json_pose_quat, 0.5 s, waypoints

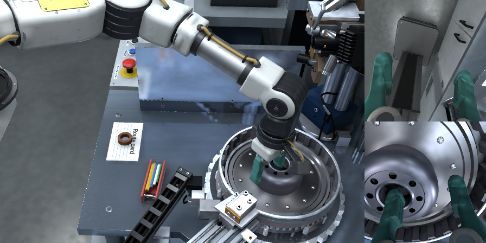R 93 -686 113, 0 0 -100, -64 77 0, 52. L 403 -7 274, 0 0 -100, 0 -100 0, 72. Camera -452 -528 785, 71 2 -71, 3 -100 1
{"right": {"position": [0.093, -0.686, 0.113], "rotation": [0.002, 0.342, -0.940, 0.000], "gripper": 0.052}, "left": {"position": [0.403, -0.007, 0.274], "rotation": [0.001, -1.000, 0.000, 0.001], "gripper": 0.072}}

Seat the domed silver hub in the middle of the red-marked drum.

{"right": {"position": [0.106, -0.626, 0.182], "rotation": [0.002, 0.342, -0.940, -0.001]}, "left": {"position": [0.403, -0.006, 0.274], "rotation": [0.001, -1.000, 0.000, 0.000]}}
